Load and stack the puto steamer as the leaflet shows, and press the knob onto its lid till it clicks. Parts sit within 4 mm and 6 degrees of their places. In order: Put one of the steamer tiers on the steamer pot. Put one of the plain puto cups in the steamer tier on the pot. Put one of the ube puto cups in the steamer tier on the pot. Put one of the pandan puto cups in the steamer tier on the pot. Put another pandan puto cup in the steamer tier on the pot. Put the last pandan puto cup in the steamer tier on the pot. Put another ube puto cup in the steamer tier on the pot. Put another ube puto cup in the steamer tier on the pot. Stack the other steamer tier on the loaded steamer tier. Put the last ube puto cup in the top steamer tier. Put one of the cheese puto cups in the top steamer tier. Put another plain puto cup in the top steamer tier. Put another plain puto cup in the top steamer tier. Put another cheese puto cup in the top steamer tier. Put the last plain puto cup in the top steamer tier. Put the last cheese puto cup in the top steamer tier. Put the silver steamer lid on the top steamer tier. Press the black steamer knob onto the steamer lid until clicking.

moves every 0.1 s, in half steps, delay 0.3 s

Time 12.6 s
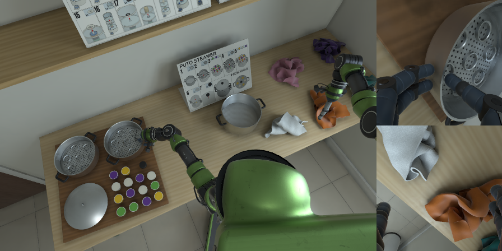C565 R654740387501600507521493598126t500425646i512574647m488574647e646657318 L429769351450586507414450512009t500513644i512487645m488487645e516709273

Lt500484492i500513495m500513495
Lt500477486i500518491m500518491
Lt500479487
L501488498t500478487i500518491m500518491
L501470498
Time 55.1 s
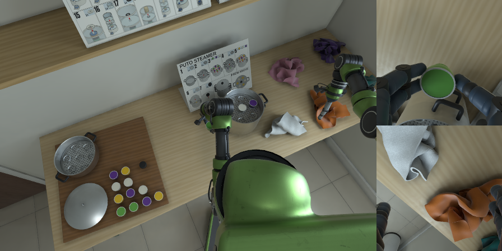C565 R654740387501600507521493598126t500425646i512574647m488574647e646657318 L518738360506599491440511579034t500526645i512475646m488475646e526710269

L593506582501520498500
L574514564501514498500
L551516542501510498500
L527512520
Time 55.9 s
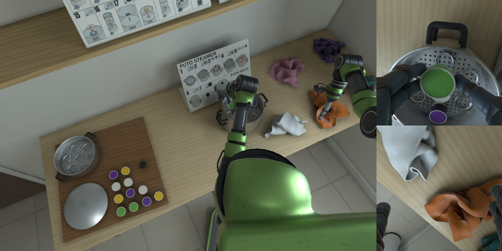C565 R654740387501600507521493598126t500425646i512574647m488574647e645658318 L546739384504599489460512591034t500526645i512475646m488475646e533703292

L497540503
L497566503503498500500
L498580499
L500576497
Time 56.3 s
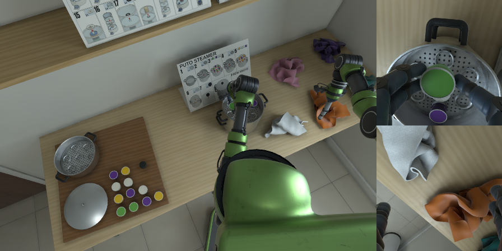C565 R654740387501600507521493598126t500425646i512574647m488574647e646658318 L546740385505599489460512591034t500526645i512475646m488475646e533703292

L500560497
L500536497
L500518497
hold
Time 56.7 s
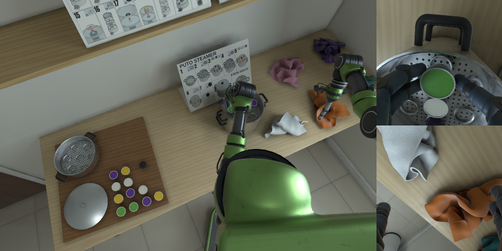C565 R654740387501600507521493598126t500425646i512574647m488574647e646658318 L546751385505599490459511591034t500526645i512475646m488475646e533704290

hold
Lt500490498i500509498m500510498
hold
Lt500495499i500505499m500505499
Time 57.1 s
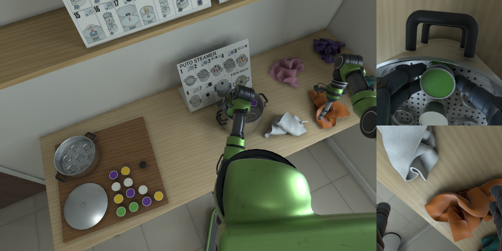C565 R654740387501600507521493598126t500425646i512574647m488574647e646658318 L546756385505599490459511591034t500526645i512475646m488475646e532704290

Lt500500499i500499500m500500499
Lt500502500i500498500m500498500
Lt500503500i500497500m500497500
Lt500504500i500496500m500496500
Lt500503500i500497500m500497500
Li500497500
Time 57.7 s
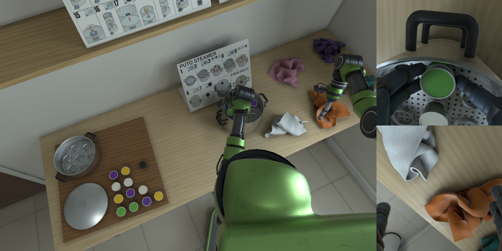C565 R654740387501600507521493598126t500425646i512574647m488574647e646658318 L546756385505599490459511591037t500528645i512474647m488473646e532704290

hold
L500486497
L500466497
L494436492t500501500
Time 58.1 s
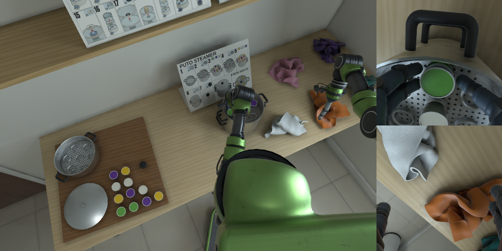C565 R654740387501600507521493598126t500425646i512574647m488574647e646658318 L546756385505599491459511591044t500531645i512470647m488470647e532704290

L484408484
L464404465505484488500
L440422437513452469500
L424452419518420450500
